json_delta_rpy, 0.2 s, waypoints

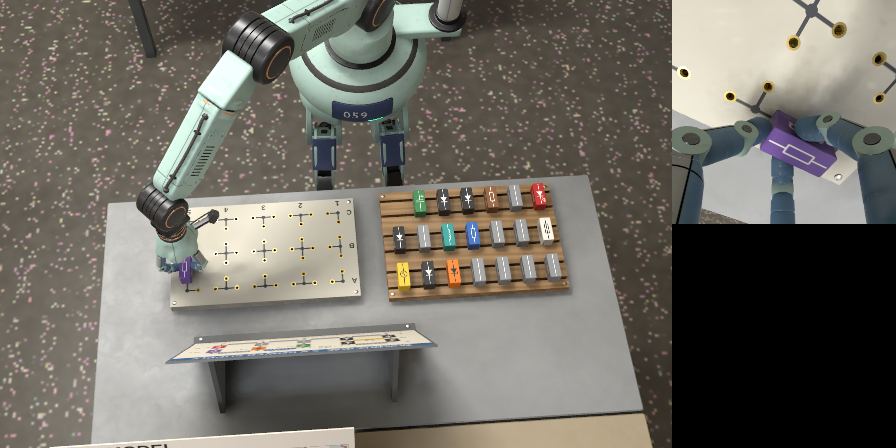R 437 -414 831, 0 0 -100, 100 1 0, 22, tips 0 -19 145, 17 9 144, -17 8 144. Base. Camera 1230 -128 2478, -46 2 -89, 7 100 -1

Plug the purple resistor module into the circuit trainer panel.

{"arm": {"position": {"x": 3.1, "y": -0.2, "z": -16.0}, "rotation": {"roll": 0.0, "pitch": 0.1, "yaw": 0.0}, "grip": 0.05, "thumb": {"thumb_x": 0.0, "thumb_y": 16.3, "thumb_z": -7.7}, "index": {"index_x": -23.5, "index_y": -10.7, "index_z": -13.2}, "middle": {"middle_x": 23.2, "middle_y": -10.3, "middle_z": -13.3}}, "base": {"forward": 0.0, "left": 0.2, "turn_left": 0.0}}
